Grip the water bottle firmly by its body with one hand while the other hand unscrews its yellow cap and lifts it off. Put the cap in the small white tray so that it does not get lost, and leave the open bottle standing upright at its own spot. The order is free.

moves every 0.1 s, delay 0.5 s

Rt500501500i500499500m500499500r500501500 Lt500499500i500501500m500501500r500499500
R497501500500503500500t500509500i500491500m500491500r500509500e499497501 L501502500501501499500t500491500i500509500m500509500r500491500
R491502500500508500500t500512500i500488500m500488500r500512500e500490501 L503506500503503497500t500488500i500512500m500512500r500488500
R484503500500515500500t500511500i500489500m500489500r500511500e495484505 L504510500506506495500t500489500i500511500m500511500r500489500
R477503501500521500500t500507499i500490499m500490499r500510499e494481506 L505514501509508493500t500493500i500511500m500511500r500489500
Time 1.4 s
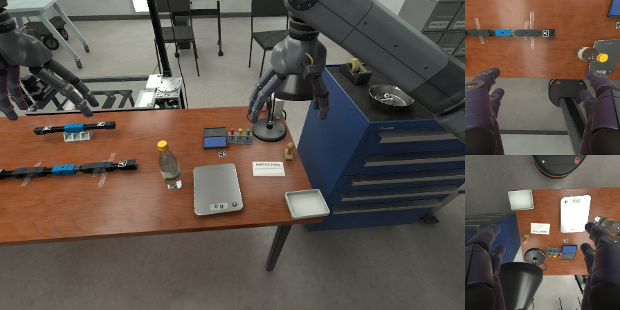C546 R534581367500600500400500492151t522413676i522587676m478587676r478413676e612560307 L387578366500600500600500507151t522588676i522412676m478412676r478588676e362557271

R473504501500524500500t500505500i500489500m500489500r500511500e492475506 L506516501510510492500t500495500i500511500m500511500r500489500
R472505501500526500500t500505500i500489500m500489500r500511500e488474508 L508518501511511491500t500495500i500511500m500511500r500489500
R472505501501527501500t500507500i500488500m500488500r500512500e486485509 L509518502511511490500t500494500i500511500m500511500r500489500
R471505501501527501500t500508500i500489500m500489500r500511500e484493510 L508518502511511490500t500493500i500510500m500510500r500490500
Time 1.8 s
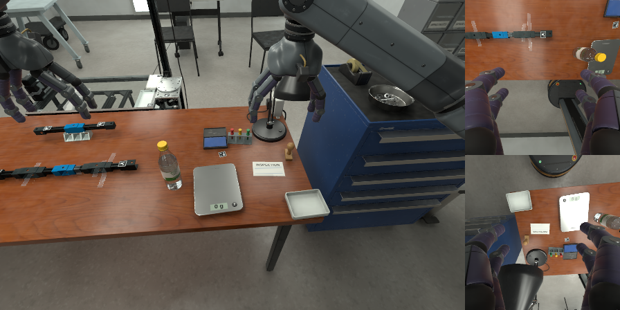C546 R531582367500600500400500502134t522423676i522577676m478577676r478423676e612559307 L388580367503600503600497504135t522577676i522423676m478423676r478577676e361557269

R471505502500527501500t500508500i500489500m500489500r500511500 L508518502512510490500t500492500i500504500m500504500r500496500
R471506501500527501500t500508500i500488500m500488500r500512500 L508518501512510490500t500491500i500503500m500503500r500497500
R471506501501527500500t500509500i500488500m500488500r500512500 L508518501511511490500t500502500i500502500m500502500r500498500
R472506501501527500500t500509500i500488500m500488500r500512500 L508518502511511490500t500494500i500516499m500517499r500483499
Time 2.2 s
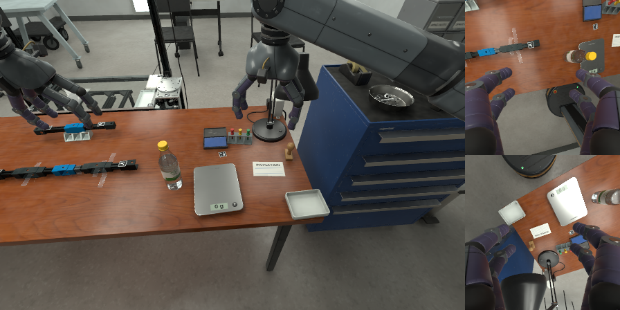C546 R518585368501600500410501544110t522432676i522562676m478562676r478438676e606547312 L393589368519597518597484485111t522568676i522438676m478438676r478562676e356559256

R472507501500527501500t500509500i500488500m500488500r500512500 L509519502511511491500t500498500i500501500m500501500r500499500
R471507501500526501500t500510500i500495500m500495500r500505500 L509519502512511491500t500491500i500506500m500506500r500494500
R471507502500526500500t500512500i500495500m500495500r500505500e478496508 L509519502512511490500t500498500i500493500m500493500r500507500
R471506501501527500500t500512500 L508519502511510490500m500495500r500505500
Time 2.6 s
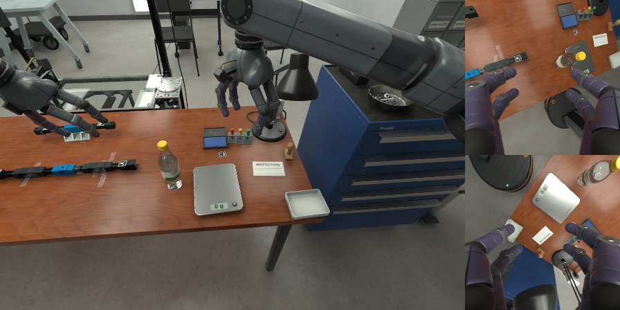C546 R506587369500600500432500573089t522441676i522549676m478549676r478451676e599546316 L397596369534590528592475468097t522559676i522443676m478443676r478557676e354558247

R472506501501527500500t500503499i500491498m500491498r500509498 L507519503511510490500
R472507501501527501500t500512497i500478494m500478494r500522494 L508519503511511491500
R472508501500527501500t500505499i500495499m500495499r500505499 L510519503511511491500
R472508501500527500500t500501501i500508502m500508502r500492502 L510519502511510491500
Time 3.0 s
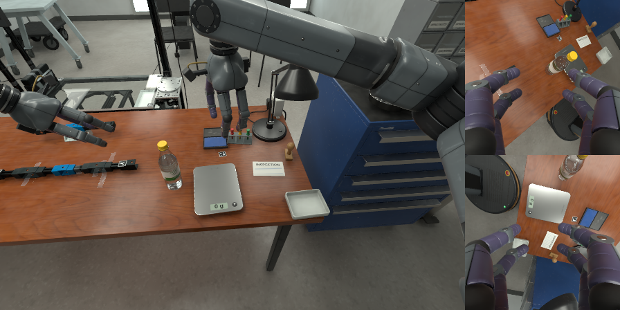C546 R492590369500600499473501596063t522456676i522538676m478538676r478462676e586546322 L402604370553577536579470446086t522554676i522450676m478450676r478550676e352557239

R472508501501527500500 L509519502511510490500
R472508501501527501500e476498504 L509519503511511490500
R472508501501527501500 L509518503511511491500
R472508501501527500500 L510518503511511491500
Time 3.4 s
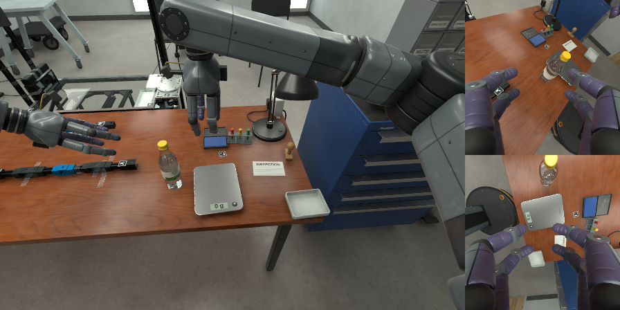C546 R479593370500600499515501599035t522468674i522522673m478522673r478477673e576546325 L406612372569562537564470429091t522555676i522445676m478445676r478555676e353559240

R473510501500527500500 L511519503511511491500
R473510501500526501500 L511518503511510491500
R473512501501526501500 L511518504511510491500
R474512501501527500500e476501498 L512518504510511491500
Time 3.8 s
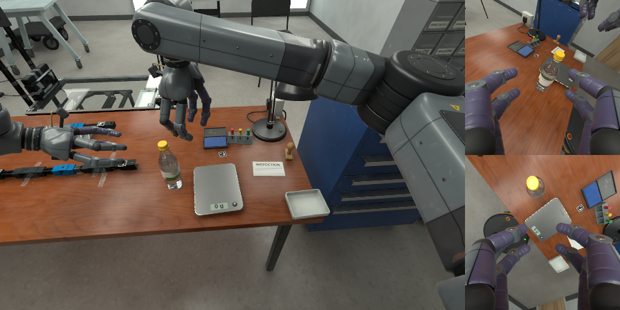C546 R466597371500600500554500584052t522464676i522535676m478535676r478465676e564546326 L411620373583544534548476416091t522555676i522445676m478445676r478555676e354566245

R476514501501526500500e476502498 L513516504510511492500
R479516501501525501500e480505498 L513515503510510492500e522531523
R485516500500521501500e487506498 L511513502508508493500e522530519
R493514500500516501500 L509510501506506495500e518522515
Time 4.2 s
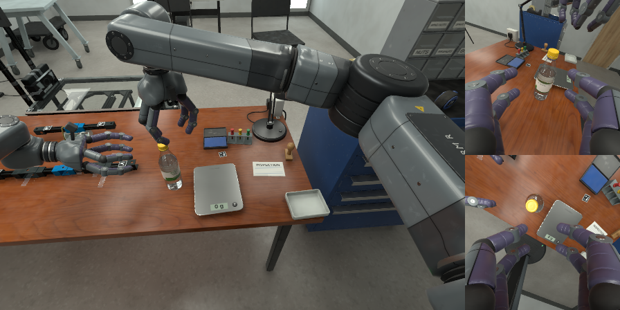C546 R454602371500600500583500555052t522464676i522535676m478535676r478465676e552548327 L416628374593527526530485406091t522555676i522445676m478445676r478555676e359578254

R499509500501510500500 L506505501504503497500
hold
R500500499
L500499499500500500500
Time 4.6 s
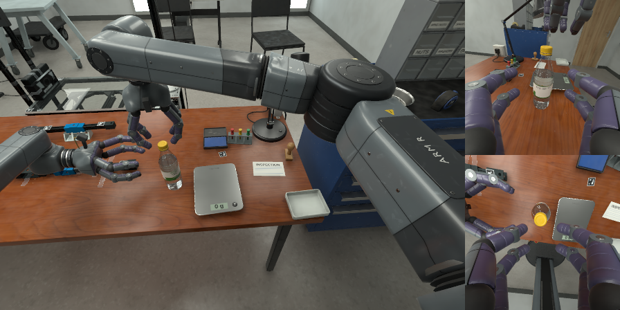C546 R445609372500600499598500520052t522464676i522535676m478535676r478464676e543549326 L421634375598512514514497401091t522555676i522445676m478445676r478555676e369591264

Rt500501500i500499500m500499500r500501500
Ri500498500m500498500r500502500 L503501501
R501502500t500510498i500486497m500486497r500514497 L508503501i500501500m500501500r500499500
R500504500t500504500i500496500m500496500r500504500 L514506501t500496500i500505500m500505500r500495500e505508501
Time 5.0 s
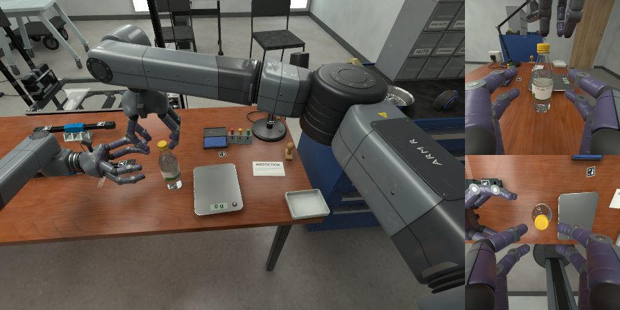C546 R444611372501600500599499511052t522464676i522535676m478535676r478464676e542550326 L423635375599509511511500401091t522555676i522445676m478445676r478555676e371594267

R500506500t500510498i500486497m500486497r500514497 L519509502
R500506500500500501500t500498501i500504501m500504501r500496501 L522510503500500500500t500496500i500505500m500505500r500495500
R500507500 L524511503t500496500i500505500m500505500r500495500
R500507500 L524511502t500496500i500505500m500505500r500495500
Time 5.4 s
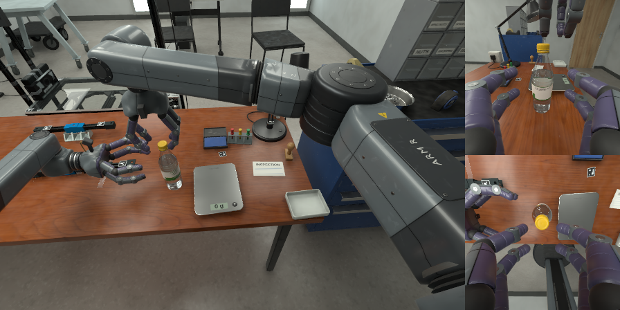C546 R444612372501600500599499512045t522467675i522532675m478532675r478468675e542550326 L424636375599509511511500401091t522555676i522445676m478445676r478555676e371594267

R500508500i500503501m500503501r500497501 L523511502t500495500i500505500m500505500r500495500
R499508500 L519509502t500495500i500505500m500505500r500495500
R500507500 L514506501t500495500i500505500m500505500r500495500
R500505500 L508503501t500495500i500505500m500505500r500495500
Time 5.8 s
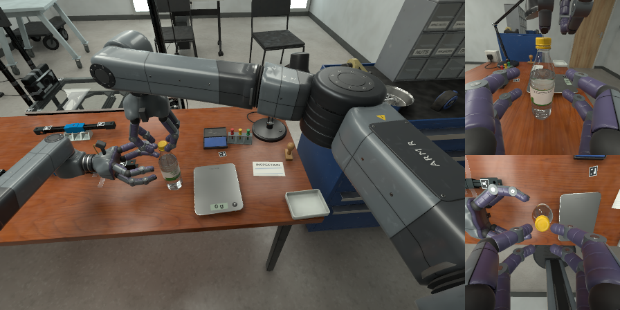C546 R444615372500600500599500512038t522471675i522528675m478528675r478472675e543552326 L433640376599508511511500401081t522550676i522451676m478451676r478549676e375599268

R500504500 L503501501t500495500i500505500m500505500r500495500
Lt500494500i500505500m500505500r500495500
Lt500494500i500505500m500505500r500495500
R500500500 Lt500499500i500505500m500501500r500500499
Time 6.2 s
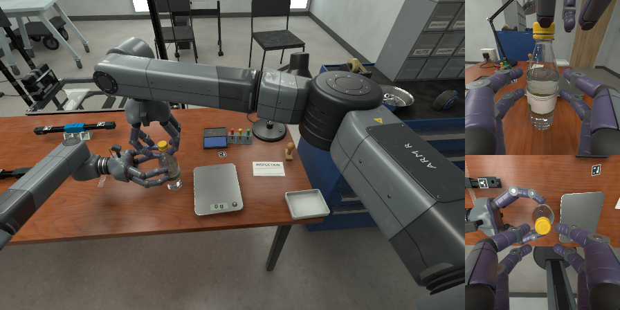C546 R444618372500600500599500512043t522469676i522531676m478531676r478469676e542554326 L442644377599508511511500401069t522544676i522456676m478457676r478544676e377602268

Lt500493498i500509498m500510498r500490498
L500501500t500480494i500526492m500528492r500472492
L500502500t500469489i500541484m500542484r500457484
L500503499t500467488i500544482m500545481r500454482
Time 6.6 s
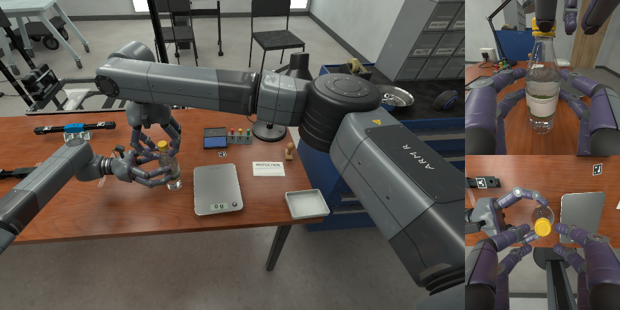C546 R444619372500600500599500512043t522469676i522531676m478531676r478469676e542554326 L443645377599508511511500401058t522538677i522461676m478461676r478540676e378602269

Lt500469489m500544482
L499503500i500542483r500457483
hold
hold
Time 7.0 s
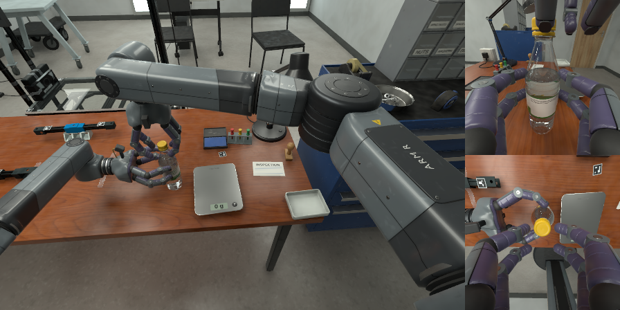C546 R444619372500600500599500512043t522469676i522531676m478531676r478469676e542554326 L443645378599508511511500401051t522535675i522465675m478464675r478537675e378602269

hold
R500501500t500501500i500499500m500499500r500501500
Rt500505500i500495500m500495500r500505500
Ri500495500m500495500r500505500
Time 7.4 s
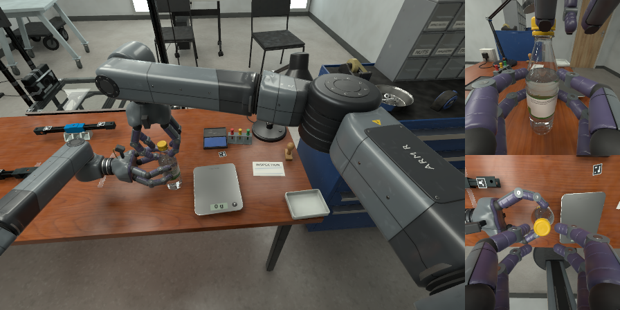C546 R444619372500600500599500512043t522469676i522531676m478531676r478469676e542554326 L443645378599508511511500401049t522534675i522466675m478465675r478536675e378602269

R500500501t500505500i500495500m500495500r500505500
Rt500505500i500495500m500495500r500505500
Rt500505500i500495500m500495500r500505500
Rt500499500i500495500m500495500r500505500
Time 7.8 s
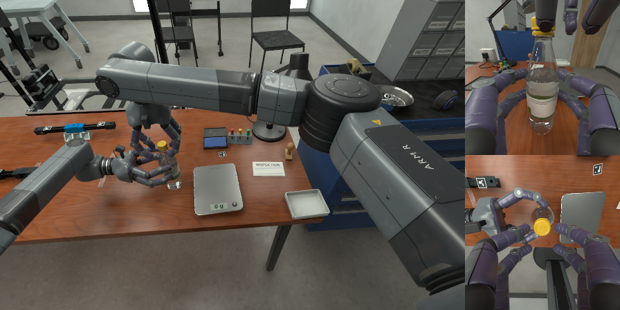C546 R444619372500600500599500512040t522471676i522530676m478530676r478470676e542554326 L443645378599508511511500401049t522534675i522466675m478465675r478536675e378602269

Rt500499500i500499500m500495500r500505500
Rm500495500r500505500
Rm500495500r500505500
Rm500495500r500505500
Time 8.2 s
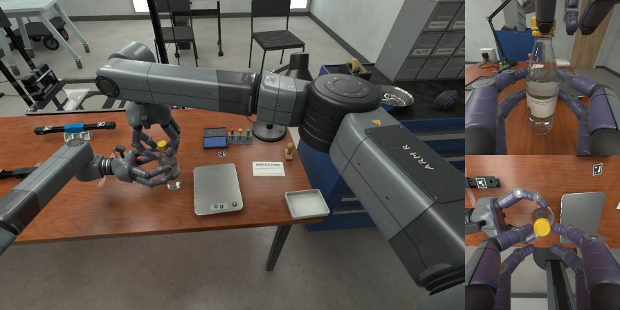C546 R444619372500600500599500512029t522476676i522524676m478524676r478476676e542554326 L443645378599508511511500401049t522534675i522466675m478465675r478536675e378602269

Rm500495500r500505500
Rm500495500r500505500
Rm500495500r500505500
Rm500495500r500505500
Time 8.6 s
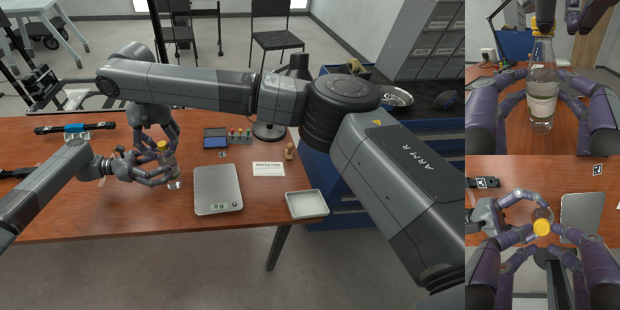C546 R444619372500600500599500512030t522475676i522524676m478517676r478482676e542554326 L443645378599508511511500401049t522534675i522466675m478465675r478536675e378602269

Rm500495500r500505500
Rt500507498i500489497m500491496r500509496
Rt500519493i500473489m500476487r500524487
Rt500529487i500459479m500464476r500536476
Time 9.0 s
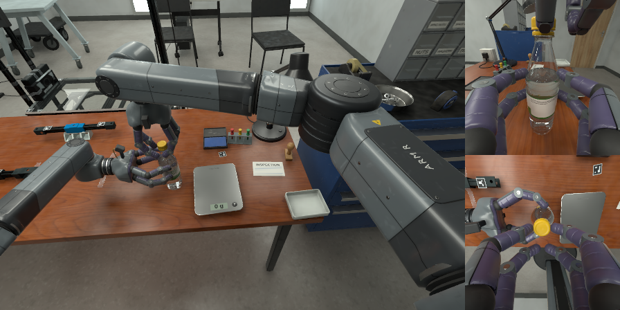C546 R444619372500600500599500512030t522475676i522524676m478512676r478488676e542554326 L443645378599508511511500401049t522534675i522466675m478465675r478536675e378602269

R500500501499496500500t500531485i500457476m500462473r500538473
R502500501500489500500t500531485i500457476m500461474r500538474
R503500501500484500500m500462474
R504499501500482500500
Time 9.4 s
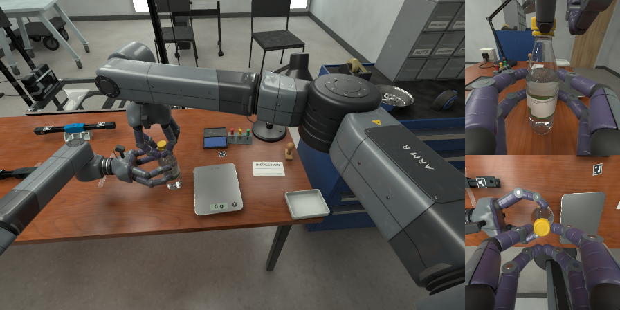C546 R444619372500600500599500512026t522477676i522522676m478507675r478493675e542554326 L443645378599508511511500401049t522534675i522466675m478465675r478536675e378602269

R504500502500481500500e503496501
R503500502500480500500
R503499503500480500500
R503499504500481501500
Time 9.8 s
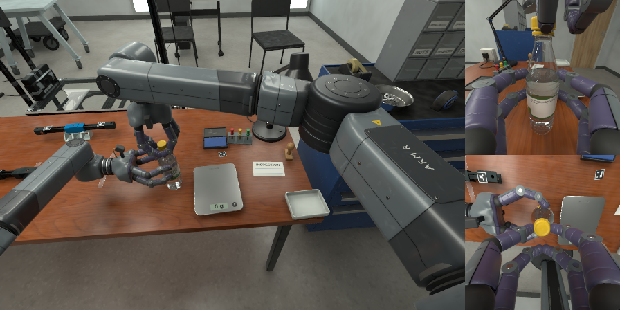C546 R444620372500600500597500522024t523478675i522521676m478506674r478494674e543555326 L443645378599508511511500401049t523534675i522466675m478465675r478536675e378602269

R502499504500481501500
R502499504501483500500
R501499503501488500500
Ri500464480m500461474r500539474
